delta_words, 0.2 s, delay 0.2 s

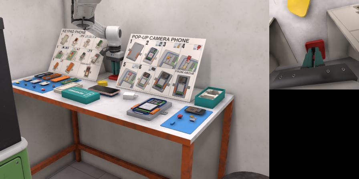R -112 386 1474, 1 99 10, -82 -5 57, 11. Base. Camera 432, 0 32 95, 100 1 0

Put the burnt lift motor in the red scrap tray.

R right 1 down 9 close 11 B500500500
